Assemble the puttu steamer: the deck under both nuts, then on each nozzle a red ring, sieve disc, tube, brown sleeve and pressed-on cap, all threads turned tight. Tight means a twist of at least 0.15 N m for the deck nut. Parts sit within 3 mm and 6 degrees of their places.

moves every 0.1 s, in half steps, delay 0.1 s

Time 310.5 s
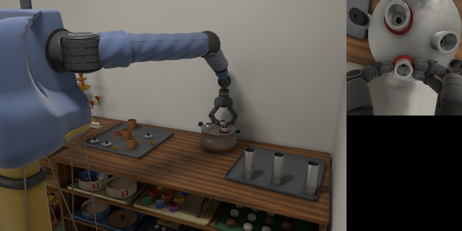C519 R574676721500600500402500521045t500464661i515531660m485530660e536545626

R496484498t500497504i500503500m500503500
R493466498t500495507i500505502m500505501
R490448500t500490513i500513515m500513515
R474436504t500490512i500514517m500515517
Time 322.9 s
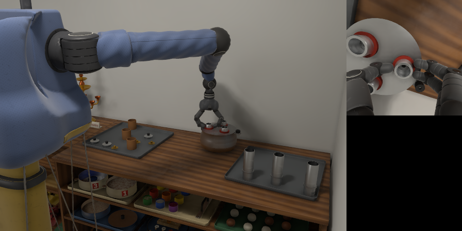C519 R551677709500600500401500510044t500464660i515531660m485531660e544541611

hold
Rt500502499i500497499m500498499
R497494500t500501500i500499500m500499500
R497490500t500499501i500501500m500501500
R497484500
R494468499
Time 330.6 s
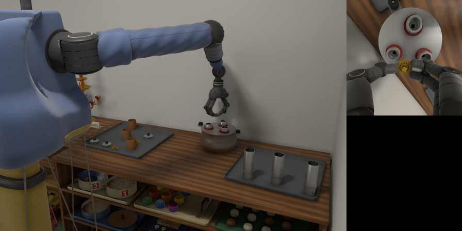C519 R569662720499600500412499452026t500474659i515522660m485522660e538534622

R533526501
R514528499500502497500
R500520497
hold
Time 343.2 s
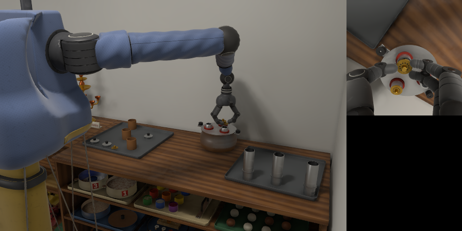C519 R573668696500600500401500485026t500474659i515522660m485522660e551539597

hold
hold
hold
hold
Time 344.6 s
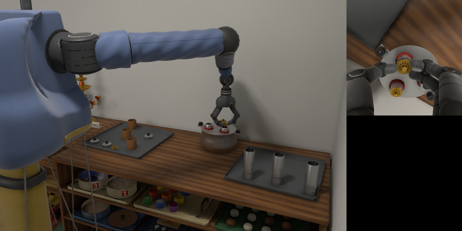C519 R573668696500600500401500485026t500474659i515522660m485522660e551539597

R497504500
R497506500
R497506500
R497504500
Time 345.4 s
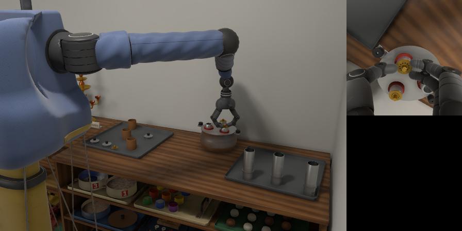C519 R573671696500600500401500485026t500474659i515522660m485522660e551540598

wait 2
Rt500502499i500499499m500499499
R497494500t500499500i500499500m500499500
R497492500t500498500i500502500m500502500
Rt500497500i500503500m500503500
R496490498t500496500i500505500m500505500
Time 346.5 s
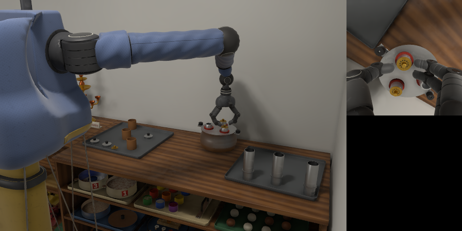C519 R572665696500600500401500484055t500461664i515539668m485538669e551537596

R438448500500496500500
R406460504498492501500i500504504m500505504e498482501
R382476507498490501500t500498502e495490511
R369494511498488501500t500500499i500503502e493498520
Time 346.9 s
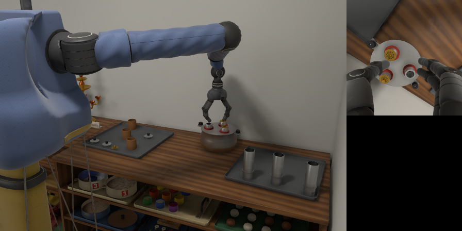C519 R554657697501600500402501480074t500450678i515546677m485547678e551533594

R364504510498486501500e490502527
R363514509498484501500e488506534
R364518508500484503500e487516537
R364522508500484503500e483518545
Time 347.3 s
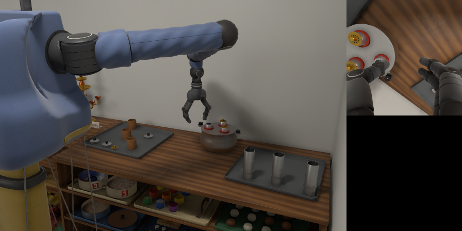C519 R522660699500600500405500468074t500451676i515548678m485548678e549533601

R365522509501484502500e479518550
R364524510500482500500e475520558
R365524509500482500500e472520560
R367524508500482503500e467520564
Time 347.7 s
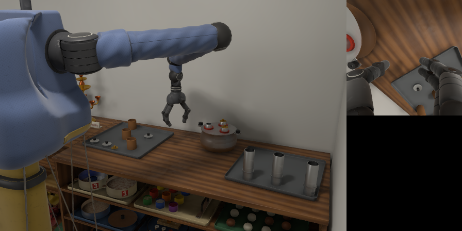C519 R497665701501600500410501457074t500451676i515548678m485548678e543536613

R366526506500482503500e462522567
R365522509501484502500
R366526506500484500500
R367524508500484500500
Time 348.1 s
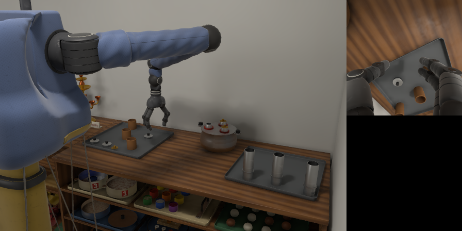C519 R469671702500600500416500446074t500451676i515548678m485548678e534540629

R367526508500484500500e441528578
R365526509501484502500e437528576
R367528508500486503500e431534575
R373536506498488501500e427540573
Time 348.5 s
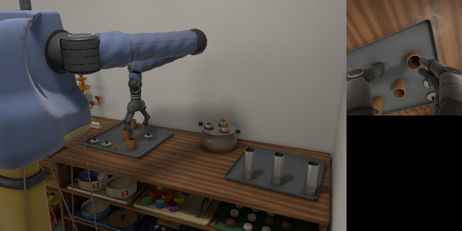C519 R441677704500600500422500437074t500451676i515548678m485548678e519546646

R383544506500490500500e427546566
R406556504501492502500e441550548
R435556506
R466556500
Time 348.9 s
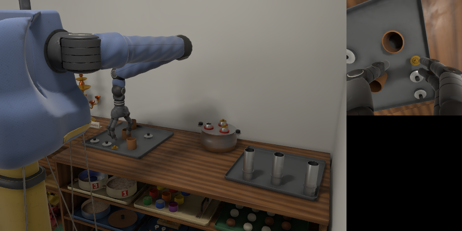C519 R421689705500600499426499433074t500451676i515548678m485548678e505556658

R487542499
R499522498
hold
R499498498502498499500
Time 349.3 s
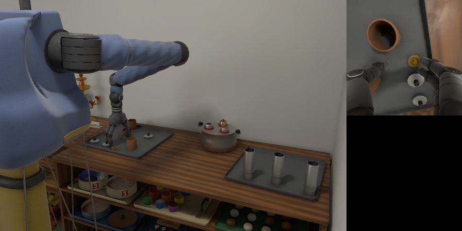C519 R420695705499600500426499432074t500451676i515548678m485548678e504560658

hold
hold
hold
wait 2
R499498498
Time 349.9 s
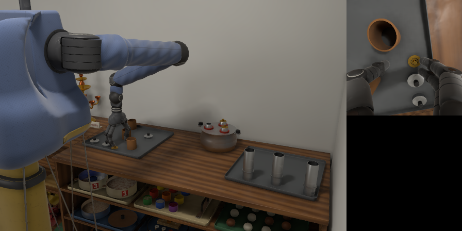C519 R420695705500600500427500432074t500451676i515548678m485548678e504560658

hold
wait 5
R499508498
R499518498
R502518503
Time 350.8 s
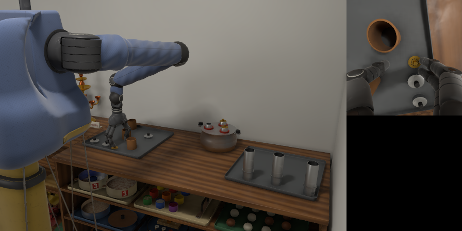C519 R420698705500600500427500432074t500451676i515548678m485548678e504562658

R507508510
R512502513
R515498514
R516498515
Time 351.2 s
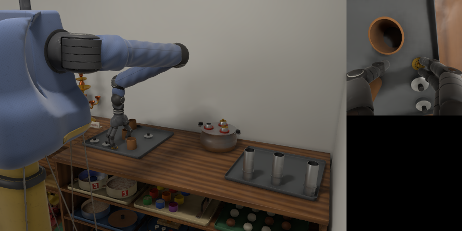C519 R423698708500600500427500432074t500451676i515548678m485548678e504562658

R515496517
R515496517
R515498517
R515498514
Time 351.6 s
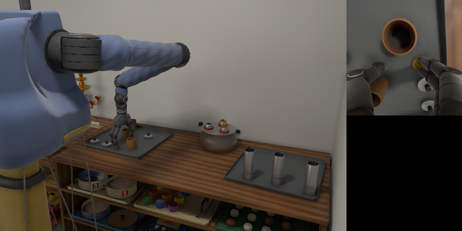C519 R427698711500600500427500432074t500451676i515548678m485548678e505562657

R515498514
R513496515
R513498515
R509498509
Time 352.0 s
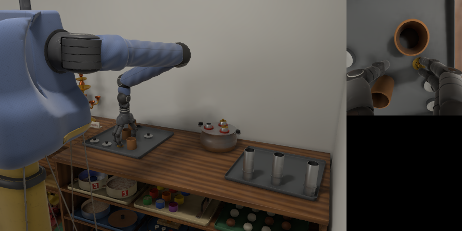C519 R430698715500600500427500432074t500451676i515548678m485548678e506561657

hold
hold
hold
R496484498t500508492i500492489m500492490
R491472494t500512486i500488483m500488484
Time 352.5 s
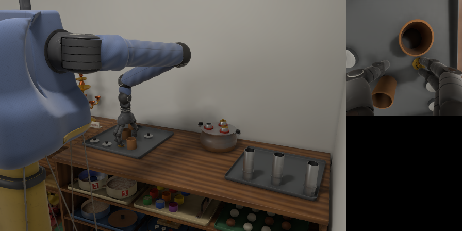C519 R431698715500600500427500432071t500453675i515545677m485546676e506561656

R481472484500494500500t500512486i500491489m500491489
R470486472499488498500t500506497i500500501m500500501
R466502470499488498500t500497503i500499496m500498496
R468516474500490500500t500498500i500497494m500497494
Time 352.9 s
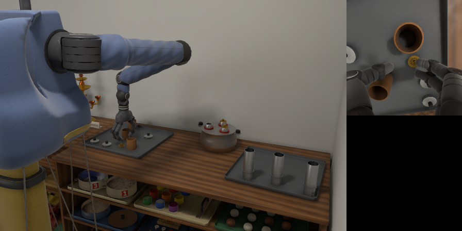C519 R426695710500600500431500427052t500463665i515538667m485538668e505559657

R481526484t500499496
R491526494t500503494i500501500m500501500
R496516498t500502498i500499500m500499500
Rt500500499i500500499m500500499
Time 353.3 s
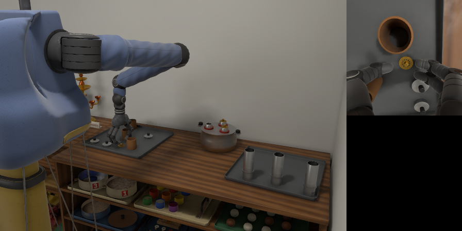C519 R423700708500600500433500426049t500463661i515535661m485535662e504563658

Rt500500501i500499499m500499499
Rt500501500i500498499m500498499
Rt500501499i500500499m500501500
Rt500501498i500501500m500500499
Rt500500498i500501500
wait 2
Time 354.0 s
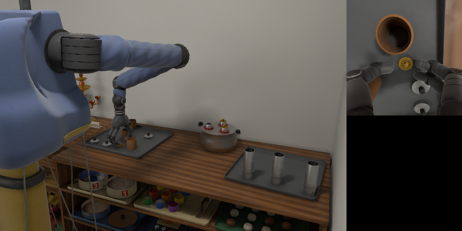C519 R423700708500600500433500426047t500464659i515534660m485534660e504563658

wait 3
R496508498t500504499i500495500m500495500
R495520496
R495524496i500495500
R496518498t500506500i500495500m500495500
R498508497i500495500m500496500
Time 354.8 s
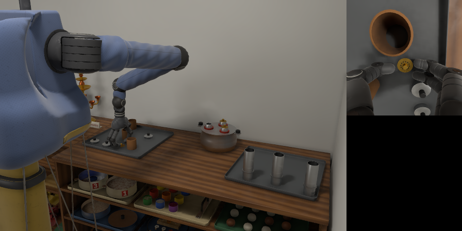C519 R423704708500600500433500426039t500468658i515529660m485529660e503567658

Ri500495500m500496500
Rt500503500i500495500m500496500
R497498500i500495500m500496500
Rt500503500i500495500m500496500
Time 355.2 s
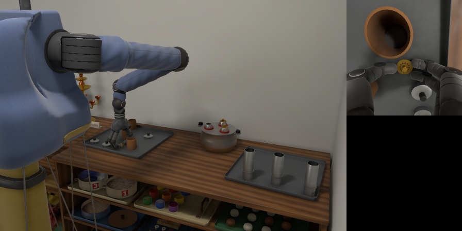C519 R423705708500600500433500426029t500473658i515524660m485524660e503567658

Rt500498500i500501500m500496500
Ri500501500m500496500
Rt500501500i500499500m500499500
Rt500504499i500497499
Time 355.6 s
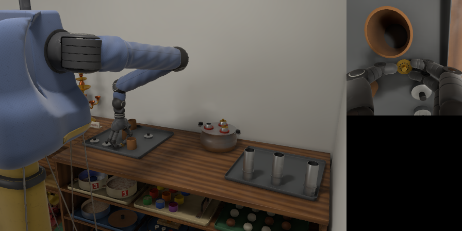C519 R423705708500600500433500426028t500472658i515523660m485521660e503567658

Rt500505499i500496499
Rm500499500
Rm500498499
hold
R499492498
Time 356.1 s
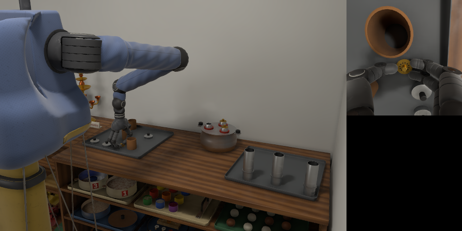C519 R423704708500600500433500426026t500474659i515522660m485522660e503567658

R499484498
R497464500
R497444500
R502420499
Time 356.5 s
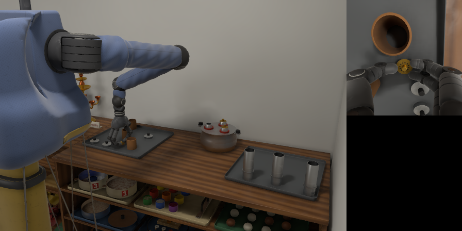C519 R423698708500600501433500426026t500474659i515522660m485522660e505563657

R509404499e520436493
R533408501
R557424500
R589446499
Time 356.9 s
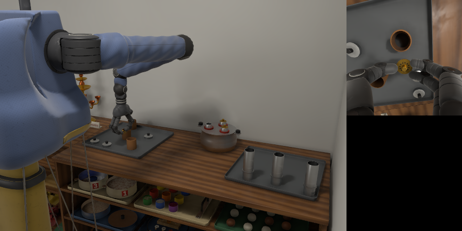C519 R430680708500600501433501426026t500474659i515522660m485522660e512550653

R612464500
R624474501e564470436
R629478500
R630478502499502498500
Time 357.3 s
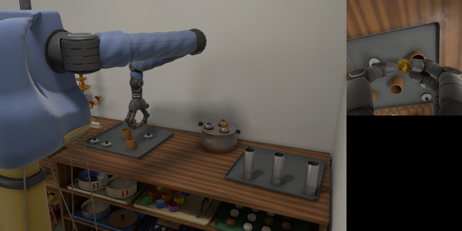C519 R456674708499600500433500426026t500474659i515522660m485522660e526543639

R632478500
R630478502e547482436
R630478502500502497500e540480443
R630478499e536482444
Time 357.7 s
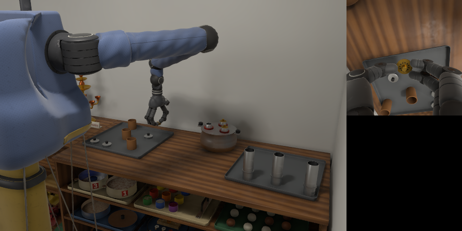C519 R484670709500600500432500427026t500474659i515522660m485522660e536539625

R632474500e529482452
R629480497499502498500e527490453
R630474502e524484458
R629480500e518494467
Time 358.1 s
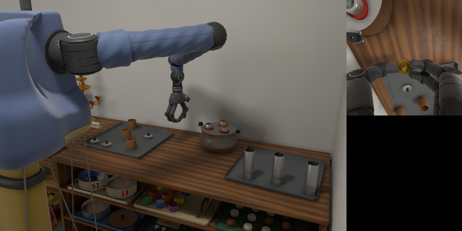C519 R513666709499600500431499427026t500474659i515522660m485522660e542535615

R630478502e514494472
R624482501500502497500e510498480
R616488499e506502488
R593498499e500504500
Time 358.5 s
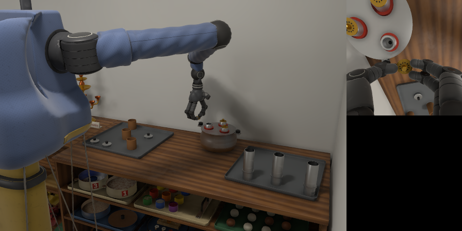C519 R543663709500600500431500428026t500474659i515522660m485522660e545533609

R572510500
R543518501
R517526500
R502518499
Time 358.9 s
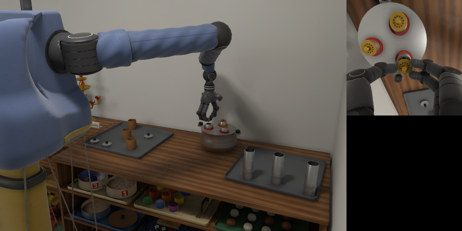C519 R552667710500600499431500428026t500474659i515522660m485522660e545536610

hold
hold
hold
hold
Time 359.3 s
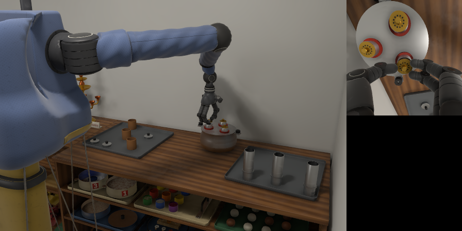C519 R552668710501600500431500428026t500474659i515522660m485522660e545536610

hold
hold
R494496499
hold
hold
R497496500
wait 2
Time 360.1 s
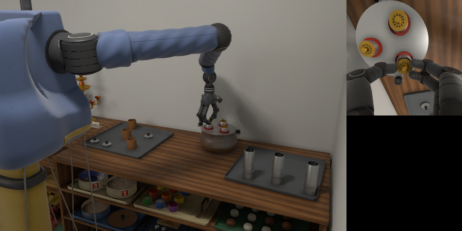C519 R551668710501600500431500428026t500474659i515522660m485522660e545536610

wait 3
R497500500
R497504500
R499508498
R498508497
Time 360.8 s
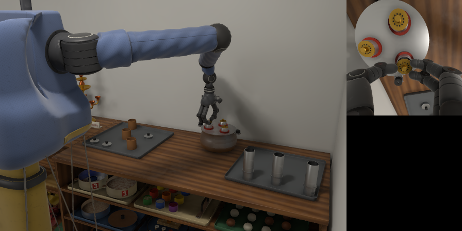C519 R552670710501600500431500428026t500474659i515522660m485522660e545537611

R496508498
R497504500
R497500500
hold
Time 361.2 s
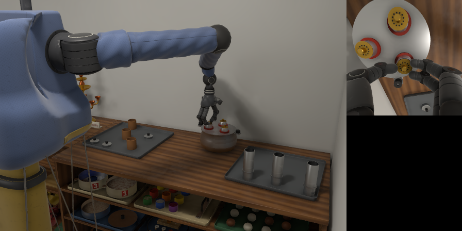C519 R551671710501600500431500428026t500474659i515522660m485521660e545538611

hold
R499500498
hold
hold
hold
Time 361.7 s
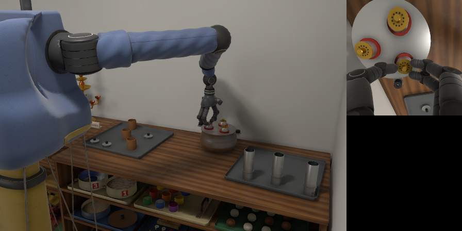C519 R552671710501600500431500428026t500474659i515522660m485521660e545538611

hold
R497496500t500502499i500499500m500499500
R497494500t500501500i500499500m500499500
Rt500498500i500502500m500502500
R497492500t500497500i500503500m500503500
R497490500t500495500i500505500m500505500
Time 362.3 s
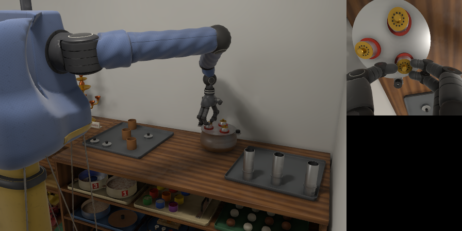C519 R552671710501600500431500428027t500473659i515523660m485522660e545538611

R498486497t500492500i500509500m500509500
R498472494t500490505i500516509m500516509
R501458487t500485515i500517516m500517516
R509450469t500485517
